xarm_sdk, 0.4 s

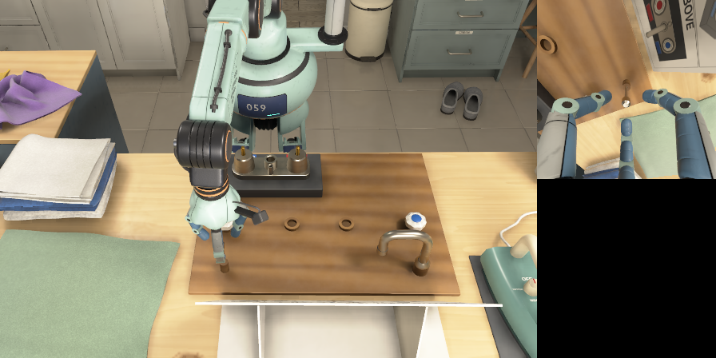R 664 -57 973, -1 -1 -100, 60 -80 0, 51, tips 0 -32 146, 29 17 146, -29 17 146. Base. Camera 1221 68 1738, -68 -3 -73, -2 100 -3
arm.set_servo_cartesian([663.9, -57.1, 973.3, -179.8, 0.7, 36.7])
arm.set_gripper_position(302)
arm.move_thumb(0.0, -32.4, 146.5)
arm.move_index(29.4, 17.4, 146.1)
arm.move_middle(-28.7, 16.7, 146.3)
base.move(0.0, 0.0, 0.0)

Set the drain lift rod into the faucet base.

arm.set_servo_cartesian([663.5, -56.9, 958.4, -179.9, 0.7, 36.7])
arm.set_gripper_position(211)
arm.move_thumb(0.0, -23.6, 144.6)
arm.move_index(20.8, 12.3, 143.8)
arm.move_middle(-18.5, 11.0, 143.5)
